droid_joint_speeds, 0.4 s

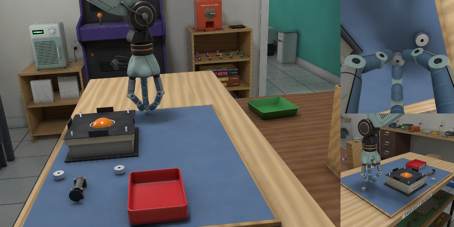R joints -17 42 73 -2 57 -15, 562 182 55, -1 1 -100, 84 55 0, 16, tips 0 -15 146, 14 8 145, -15 8 146. Torso joints 256. Base. Camera 583 -799 388, 4 94 -35, 100 -7 -6

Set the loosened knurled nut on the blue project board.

[0.00, 0.09, 0.03, -0.01, -0.12, 0.48, 0.99, 0.000, 0.000, 0.000, 0.000, 0.000, 0.000, 0.000, 0.000, 0.000, 0.000, 0.000, 0.000, 0.000]
